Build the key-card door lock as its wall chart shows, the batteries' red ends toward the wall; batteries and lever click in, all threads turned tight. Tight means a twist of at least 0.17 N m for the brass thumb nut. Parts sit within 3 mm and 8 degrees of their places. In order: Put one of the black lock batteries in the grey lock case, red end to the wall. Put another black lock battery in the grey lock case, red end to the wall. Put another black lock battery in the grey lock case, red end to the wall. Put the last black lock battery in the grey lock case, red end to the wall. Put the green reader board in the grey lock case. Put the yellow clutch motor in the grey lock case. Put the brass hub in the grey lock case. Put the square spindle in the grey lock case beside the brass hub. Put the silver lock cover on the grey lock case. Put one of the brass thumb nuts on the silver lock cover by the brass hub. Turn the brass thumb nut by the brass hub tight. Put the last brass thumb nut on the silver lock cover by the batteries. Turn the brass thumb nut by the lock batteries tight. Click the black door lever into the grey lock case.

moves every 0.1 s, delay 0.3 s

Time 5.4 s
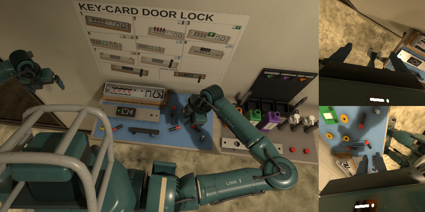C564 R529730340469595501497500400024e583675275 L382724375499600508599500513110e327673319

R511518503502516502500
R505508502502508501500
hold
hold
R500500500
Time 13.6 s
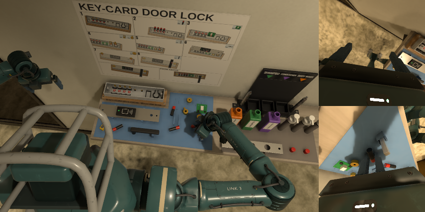C564 R540759345468592522443500418021e584684267 L380725376499600509599500514110e327674319

hold
R502495499
R504489498
R505480498501500501500
R503477498501500501505
R499484501501500502500
R494494504501500502500
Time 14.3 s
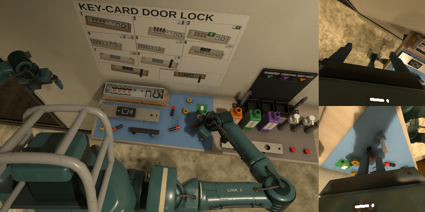C564 R541756345468592522443500418019e584684265 L380725376499600509599500514110e327674318

hold
hold
hold
hold
hold
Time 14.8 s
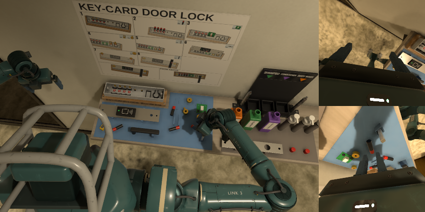C564 R541751345466591524443500418024e584685263 L380725376499600509599500514110e327674319

R500507500
R500513499501499500500
R500517499
R500516499
R500513500
R501509500
hold
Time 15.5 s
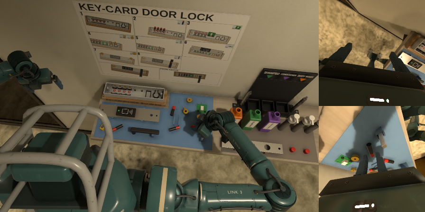C564 R540756345465591524444500417024e584685264 L380725376499600509599500514110e327674319

hold
hold
R500500500500500500483
hold
hold
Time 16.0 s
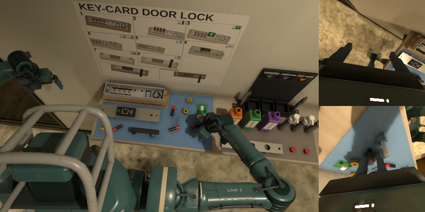C564 R541759345465591524444500417024e584685265 L380725376499600509599500514110e327674319

hold
hold
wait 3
R497492501500501500500
R491484504500503500500
R475478513500508500500
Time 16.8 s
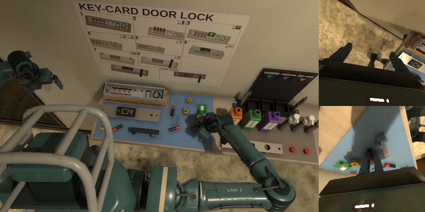C564 R541759345465591524444500417013e584685265 L380725376499600509599500514110e327674319

R459477521500513500500
R447479527500517500500e496485546
R443483529501518500500e489482559
R441486529501519500500e482481565
R440488529501520501500
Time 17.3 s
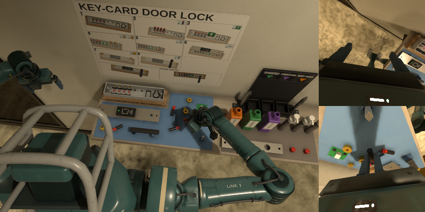C564 R526749352470591529430500428013e583681276 L380725376499600509599500514110e327673319

R441489529500520501500 L500500500
R441490530500520501500
R440493529500520500500e449489564
R439494529501520500500e441490559
R440494529501520500500
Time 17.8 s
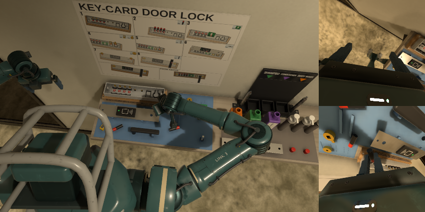C564 R498743366480591537412500452013e573674304 L380725376499600509599500514110e327674319

R441496529501520501500
R439498530501520501500
R441500529501520500500e426505529
R447504526501518500500e431507520
R456507521501515500500e441510512
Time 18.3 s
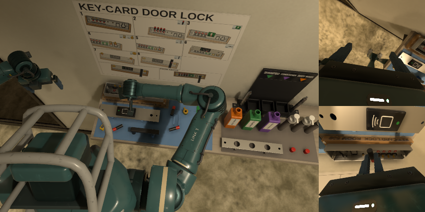C564 R464741382496591542401500490013e535672336 L380725376499600509599500514110e327674319

R472512514500509501500e462512506
R489513507
R499509502
R501503500501500500500
hold
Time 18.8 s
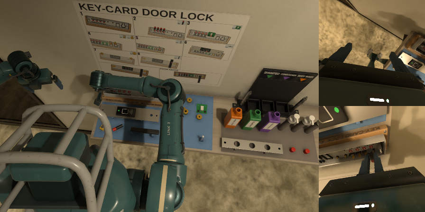C564 R444744391505591541401500512013e510676342 L380725376499600509599500514110e327673319

hold
hold
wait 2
R504494499499499500500
R510489496499497500500
R527489488500492500500
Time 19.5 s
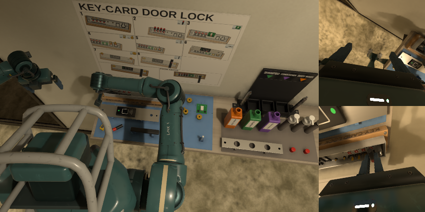C564 R444746391505591542401500512013e510677342 L380725376499600509599500514110e327673318

R544494479500486500500
R556499473499482500500
R559501471498481500500
R558503471498481499500e566496467
R559505470498481499500e565497459
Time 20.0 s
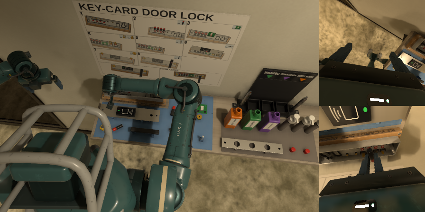C564 R458742385499591542400500497013e524673340 L380725376499600509599500514110e327673318

R559506470499481500500e561500452
R559506471499481500500
R558507471499481499500
R559508471498481499500
R559509471499481500500
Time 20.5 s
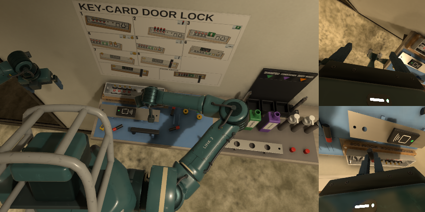C564 R488744370485591539407500464013e558672322 L380725376499600509599500514110e327674318

R558510471499481500500
R558511471499481499500
R556512473499481499500
R551514475499483499500
R543515479499485499500
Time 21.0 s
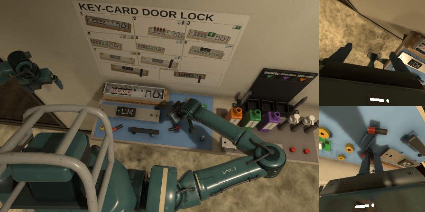C564 R518748356473591531424500435013e580678288 L380725376499600509599500514110e327674318

R530516485500490499500
R517515492500494500500
R507511497
R502508499
R500505500500500499500
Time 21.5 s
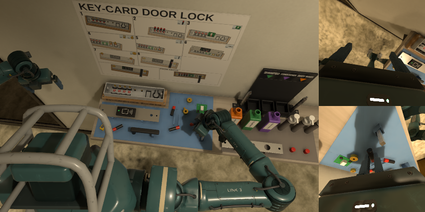C564 R540756345468592523442500418013e584684266 L380725376499600509599500514110e327674318

R500503500
hold
R500501500
hold
hold
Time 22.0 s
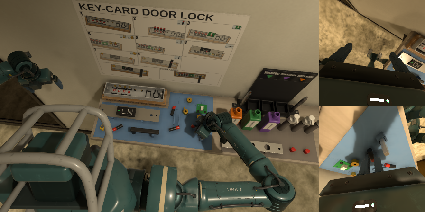C564 R541759345468592522443500418013e584685266 L380725376499600509599500514110e327674318

R500500500500500500510
R500500500500500500506
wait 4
R502495499
R503489498
R504481497
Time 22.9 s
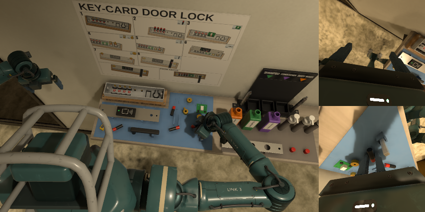C564 R541759345468592522443500418019e584685266 L380725376499600509599500514110e327674319

R503477498501500501505
R499484501501500502500
R495494504501500502500
R495500504
hold
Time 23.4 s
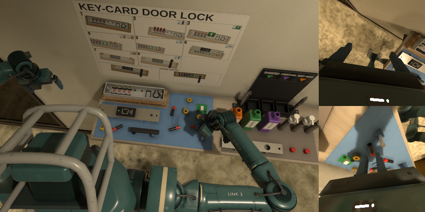C564 R542750344466591523443500418024e584685261 L380725375499600509599500514110e327674319

hold
hold
hold
R501507500500499501500
R501513500
R501517499
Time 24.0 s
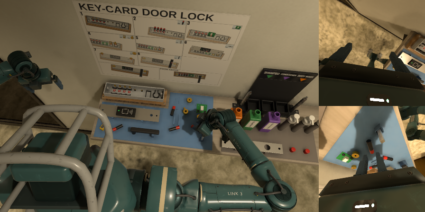C564 R541750345466591524443500418024e584685262 L380725376499600509599500514110e327674318

R500515499
R500513500
R500509500
hold
R500501499
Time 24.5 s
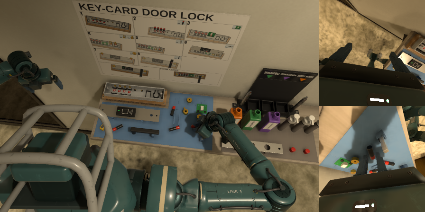C564 R541757345465591523444500417024e584685264 L380725376499600509599500514110e327674318

R500500500500500500483
hold
hold
hold
hold
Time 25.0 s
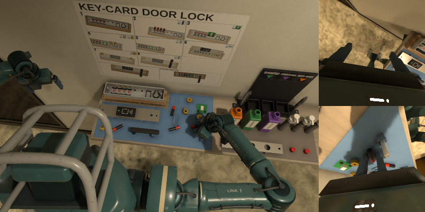C564 R541759345465591524444500417015e584685265 L380725376499600509599500514110e327674318

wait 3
R496494502500501500500
R489487505500503500500
R473483514500509500500e500492519
R457483522500514500500e498487536 Le500497499
R446484528500517499500
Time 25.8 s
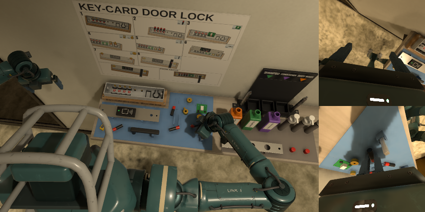C564 R540757345465591524443500418013e584685265 L380725376499600509599500514110e327674318

R443485529500519499500
R441486528501520501500
R441488528501520501500
R440490529501520501500e463485569
R440490530500520500500
